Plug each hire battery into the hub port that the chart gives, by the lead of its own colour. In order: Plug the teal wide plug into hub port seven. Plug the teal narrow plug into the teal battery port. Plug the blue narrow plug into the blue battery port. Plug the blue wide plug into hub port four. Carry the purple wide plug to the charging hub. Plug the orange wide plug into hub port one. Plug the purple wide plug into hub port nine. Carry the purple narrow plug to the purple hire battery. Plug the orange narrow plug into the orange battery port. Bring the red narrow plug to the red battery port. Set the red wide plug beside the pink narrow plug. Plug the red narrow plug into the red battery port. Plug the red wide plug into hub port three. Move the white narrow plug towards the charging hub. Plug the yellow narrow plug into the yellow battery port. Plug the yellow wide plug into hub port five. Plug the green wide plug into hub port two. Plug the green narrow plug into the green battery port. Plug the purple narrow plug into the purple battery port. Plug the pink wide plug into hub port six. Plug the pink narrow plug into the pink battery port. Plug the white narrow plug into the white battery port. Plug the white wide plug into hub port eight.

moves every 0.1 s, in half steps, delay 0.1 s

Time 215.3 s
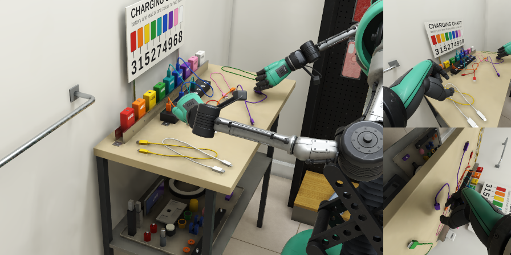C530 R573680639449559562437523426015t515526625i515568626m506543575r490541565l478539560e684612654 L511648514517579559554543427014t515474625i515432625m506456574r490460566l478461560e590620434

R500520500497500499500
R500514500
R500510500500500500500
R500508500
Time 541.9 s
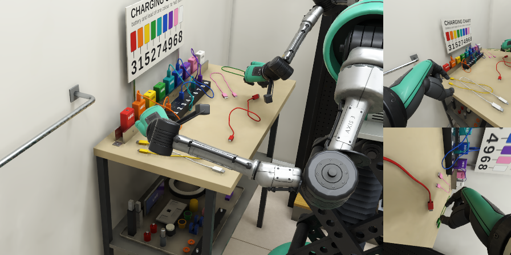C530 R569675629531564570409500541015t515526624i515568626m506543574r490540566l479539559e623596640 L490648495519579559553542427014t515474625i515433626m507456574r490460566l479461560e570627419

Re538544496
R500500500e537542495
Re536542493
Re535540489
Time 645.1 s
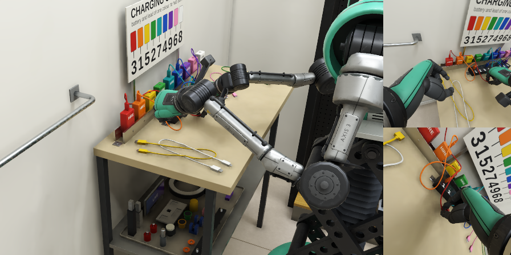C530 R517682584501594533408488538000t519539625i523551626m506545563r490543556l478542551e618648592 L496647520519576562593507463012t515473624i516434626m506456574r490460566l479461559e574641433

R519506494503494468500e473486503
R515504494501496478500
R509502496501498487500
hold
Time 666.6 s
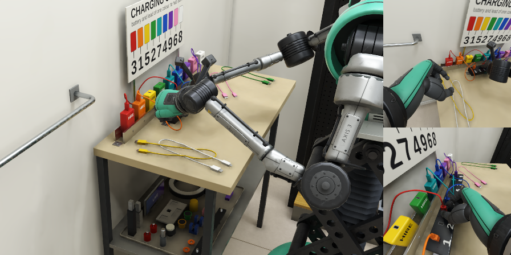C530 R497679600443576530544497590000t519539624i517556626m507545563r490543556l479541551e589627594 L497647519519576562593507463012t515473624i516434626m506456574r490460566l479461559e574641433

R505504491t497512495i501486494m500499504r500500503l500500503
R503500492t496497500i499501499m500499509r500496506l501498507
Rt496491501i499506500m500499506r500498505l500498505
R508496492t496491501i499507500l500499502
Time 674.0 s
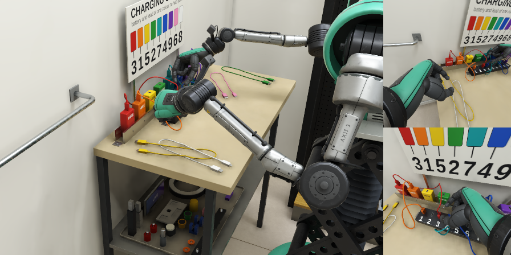C530 R499664607475579444409500541014t515526625i515567625m506543574r490541565l478539560e618628622 L496647520519576562593507463012t515473624i516434626m506456574r490460566l479461559e574641433

R498508496
R497516493
R494528487
R494536485
R493536484
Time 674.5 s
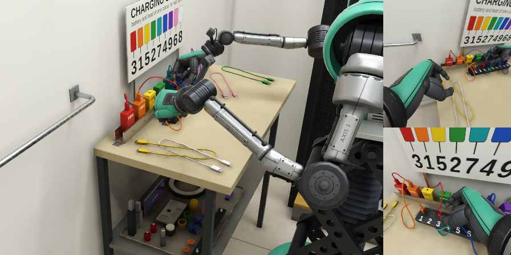C530 R498666606475579444409500541014t515526625i515567625m506543574r490541565l478539560e617629621 L496647520519576562593507463012t515473624i516434626m506456574r490460566l479461559e574641433

R494532485
R494524487
R496520491
R499514492r500499501
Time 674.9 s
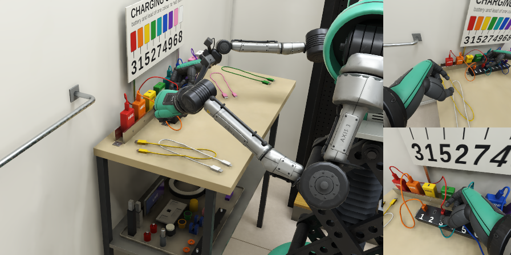C530 R497673603475579444409500541014t515526625i515567625m506543574r490541565l478539560e616632618 L496647520519576562593507463012t515473624i516434626m506456574r490460566l479461559e574641433

R499510494
R500508496
Rm500500502
hold
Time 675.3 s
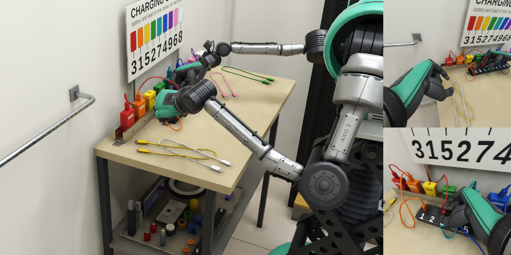C530 R496675602474579444409500541014t515526625i515567625m506543573r490540566l478539560e615632617 L496647520519576562593507463012t515473624i516434626m506456574r490460566l479461559e574641433

Rm500500503
Rt500504500i499497500m500500502
Rt500506500i500495500
Ri500495500
Rt500505500i501494500
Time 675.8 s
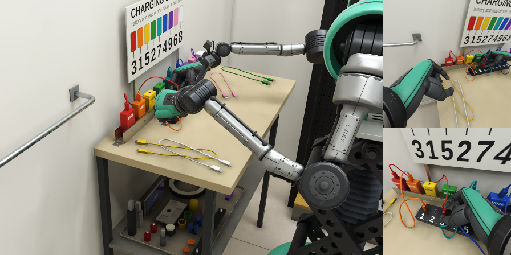C530 R496675602474579444409500541010t515529625i515565626m506543573r490540566l478539560e615632617 L496647520519576562593507463012t515473624i516434626m506456574r490460566l479461559e574641433

Rt500505500i500494500
Rt500505500i500494500
Rt501508498i501492498r500500499
Rt502522492i504479492m500500499r500500497l501500498
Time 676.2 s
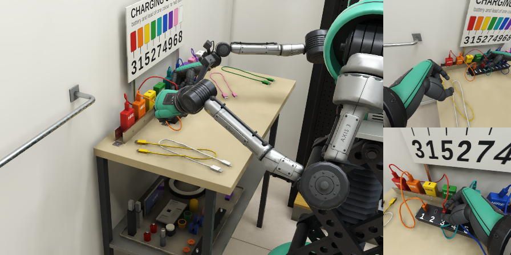C530 R496675602474579444409500541004t515533625i515560626m506543573r490540566l478539560e615632617 L496647520519576562593507463012t515473624i516434626m506456574r490460566l479461559e574641433

Rt504533485i507468484m500500497
Rt504536483i507465482m500500497r500500497l501500497
Rm500500497r500500497
Rm500500497r500500497l501500498
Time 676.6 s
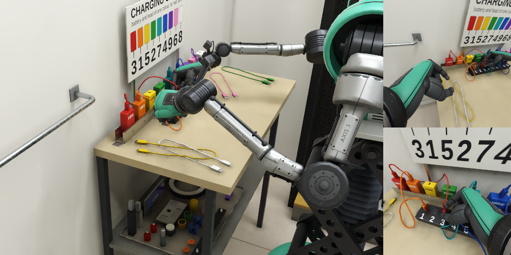C530 R496675602475579444409500541002t515535625i516559626m506544571r490540564l479539558e615632617 L496647520519576562593507463012t515473624i516434626m506456574r490460566l479461559e574641433

Rm500500497r500500497l500500498
hold
Rm500500497r500500497l500500498
hold
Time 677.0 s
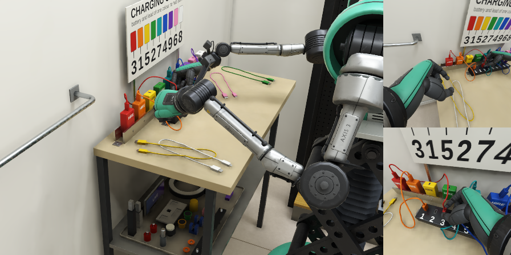C530 R496675602475579444409500541002t515535625i516559626m506544568r490540560l479540555e615632617 L496647520519576562593507463012t515473624i516434626m506456574r490460566l479461559e574641433

Rm500500497r500501497l500501498
hold
Rm500500497l500501498
hold
R501504497500498500500r499501499l500501499
R501506497500494500500
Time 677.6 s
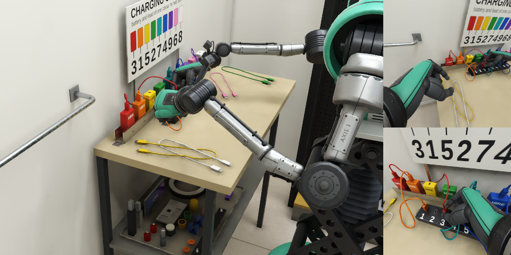C530 R496675602475579444409500541002t515535625i516559626m506545563r490541557l478541552e615632617 L496647520519576562593507463012t515473624i516434626m506456574r490460566l479461559e574641433

R500508496500490500500
R501510497r500502499
R502510499499496498500
hold
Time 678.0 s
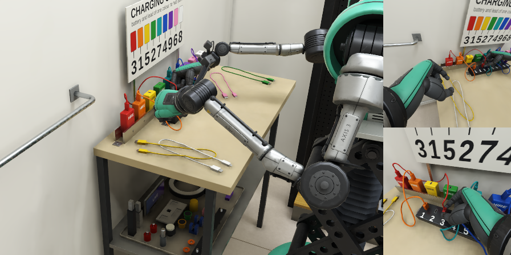C530 R496675602477579443407499537002t516535625i516559626m506545563r490542556l478542551e614632617 L496647520519576562593507463012t515473624i516434626m506456574r490460566l479461559e574641433

hold
hold
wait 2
R502514495501496497500t504539480i508461478
R504518494t505540478i509460476
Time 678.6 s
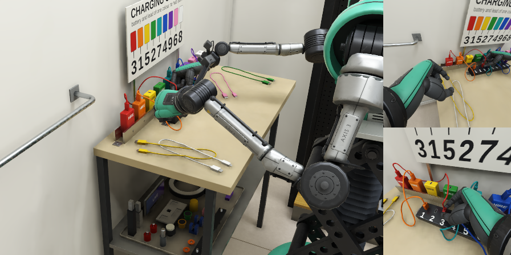C530 R496675602477578442407499536002t516535625i516559626m506545563r490543556l478542551e614632617 L496647520519576562593507463012t515473624i516434626m506456574r490460566l479461559e574641433

R505522498
R507524501499498498500t504540478
R507526497
R507526490
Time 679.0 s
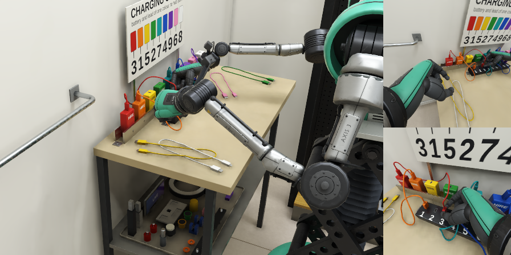C530 R496676602477578442406499535001t518536624i516560626m506545563r490543556l478542551e614632617 L496647519519576562593507463012t515473624i516434626m506456574r490460566l479461559e574641433

R507526495
R506528499
R505528498
R505526496
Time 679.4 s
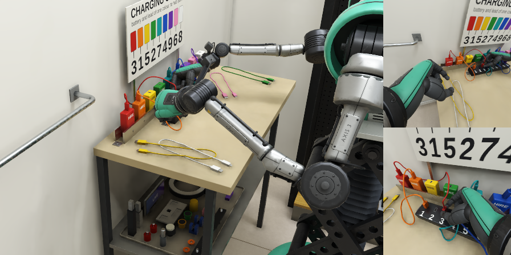C530 R497676602477578442406498535001t519537624i515561626m507545562r490543556l478542551e614632617 L496647519519576562593507463012t515473624i516434626m506456574r490460566l479461559e574641433

R504526494
hold
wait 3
R506526493
hold
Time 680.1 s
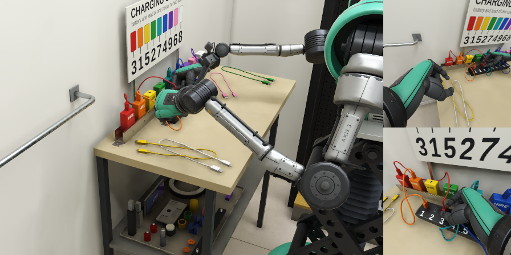C530 R497676602477578442406498535001t519537624i515561626m507545562r490543556l478542551e614632617 L496647519519576562593507463012t515473624i516434626m506456574r490460566l479461559e574641433

R505528496
R506528499
R507528495
R507528490
R508528494
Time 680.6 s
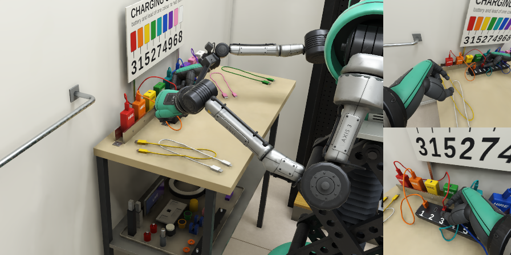C530 R497677602477578442406498535000t519537624i515561626m507545562r490543556l478542551e614632617 L496647519519576562593507463012t515473624i516434626m506456574r490460566l479461559e574641433

R508528499
R505528496
R501528493
R504528494
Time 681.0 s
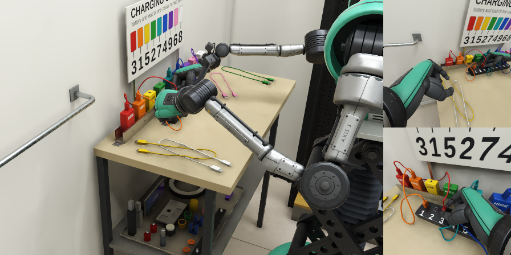C530 R497677602477578442406498535000t519538624i515561626m507545562r490543556l478542551e614632617 L496647519519576562593507463012t515473624i516434626m506456574r490460566l479461559e574641433

hold
R507528495
hold
hold
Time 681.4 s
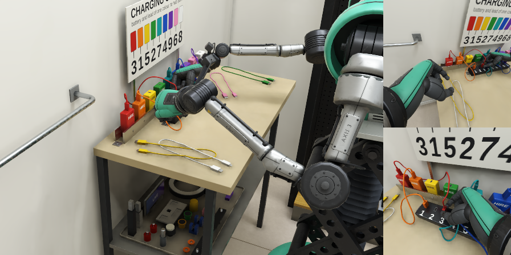C530 R497677602477578442406498535000t519538624i515561626m507545562r490543556l478542551e614632617 L496647519519576562593507463012t515473624i516434626m506456574r490460566l479461559e574641433

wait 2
R506528493
R505528491
R507528495
R508528499
R509528496e503500501
R509528490
R508528494
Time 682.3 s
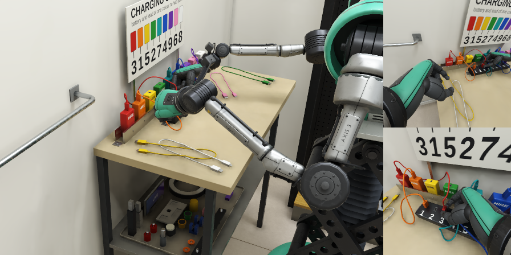C530 R497677602477578442406498535000t519538624i515561626m507545562r490543556l478542551e615632617 L496647519519576562593507463012t515473624i516434626m506456574r490460566l479461559e574641433

R508528499
R505528496
R503528492
R506528493
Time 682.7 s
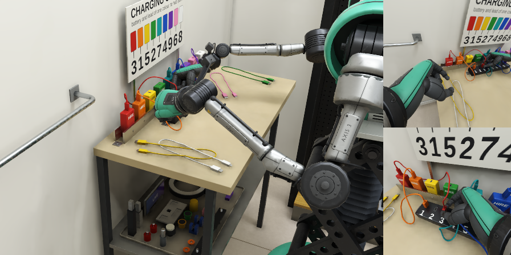C530 R497677602477578442406498535000t519538624i515561626m507545562r490543556l478542551e614631617 L496647519519576562593507463012t515473624i516434626m506456574r490460566l479461559e574641433

R507528495
hold
hold
hold
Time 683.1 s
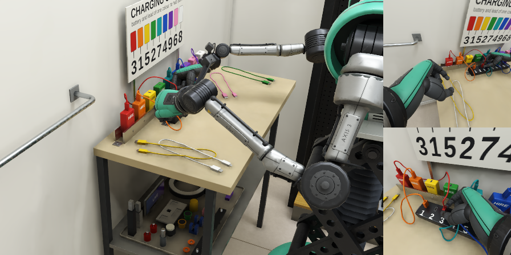C530 R497677602477578442406498535000t519538624i515561626m507545562r490543556l478542551e615631617 L496647519519576562593507463012t515473624i516434626m506456574r490460566l479461559e574641433

hold
R507528495
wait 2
R505514498t501533483i508461479m500500501r500500501
R504502498t498517493i504477490m500500504r500499502l501499503
R502502499t497497500i501496498m500499509r500499505l501497505
R504502498t497490501i500504499m500499510r500498505l500498504
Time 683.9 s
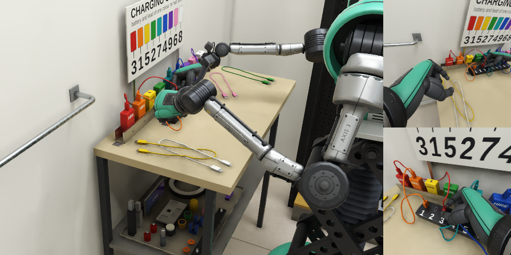C530 R497676602478579442406499535001t518537624i515562626m507545564r490542558l478541553e614631618 L496647520519576562593507463012t515473624i516434626m506456574r490460566l479461559e574641433

R504498500t497490500i500505499m499499509r500499505
R506494504t498492500m499500508r500499504l500500502
R505484511t499498500i500502500m499500507r500500503
R506472515i499500500m500501506r500500502l501500502
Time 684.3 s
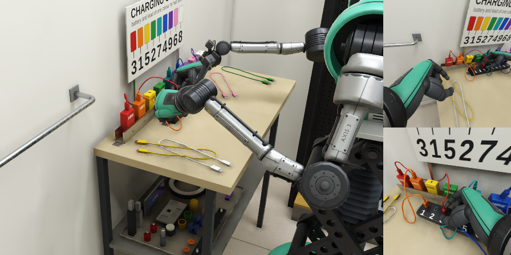C530 R498675602479579442406500535013t515526624i515567625m506543573r490541564l478539557e615631618 L496647519519576562593507463012t515473624i516434626m506456574r490460566l479461559e574641433

R510456517i500499500r500500502l501500502
R514442522m500501500
R518432525i500499500m500500498
R524428524l500500501
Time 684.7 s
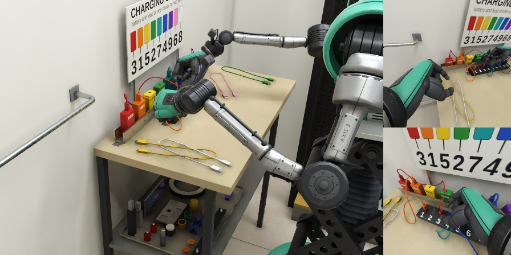C530 R500665607479579442406500535013t515527624i515566625m506544577r490541566l479539559e618628622 L496647520519576562593507463012t515473624i516434626m506456574r490460566l479461559e574641433

R538436516501496502500m500500498
R553448507502494505500
R574462494503492507500m500500499
R589472483502490510500e591478532
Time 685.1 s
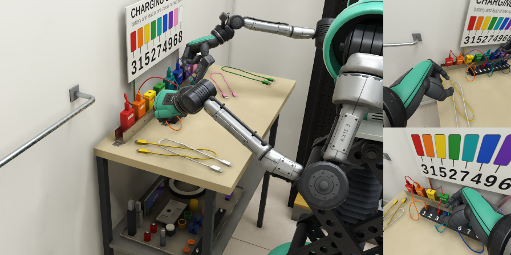C530 R509652609478579443405497532012t515527624i515566625m506544575r490541566l479539560e625625628 L496647520519576562593507463012t515473624i516434626m506456574r490460566l479461559e574641433

R595478478503488512500
R591482477505488511500
R571486482504490509500
R547492488501492506500
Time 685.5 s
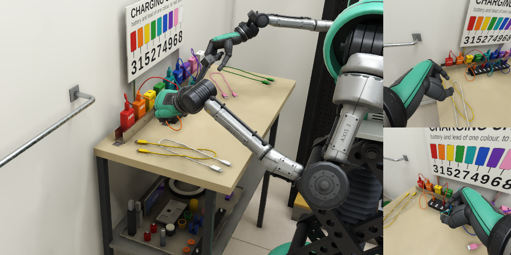C530 R528648605476580444404488525012t515527624i515566625m506544574r490541566l479539560e645619634 L496647520519576562593507463012t515473624i516434626m506456574r490460566l479461559e574641433

R522496495
R505500498
hold
R500500500
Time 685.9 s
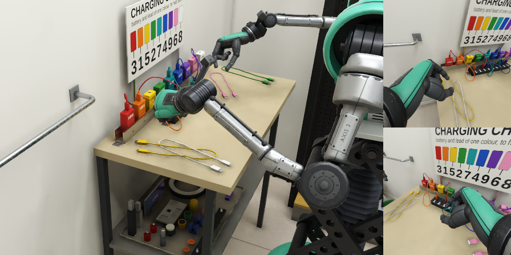C530 R532647603476579444403486522012t515527624i515566625m506544574r490541566l479539560e652615636 L496647520519576562593507463012t515473624i516434626m506456574r490460566l479461559e574641433

hold
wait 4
R501500502
hold
hold
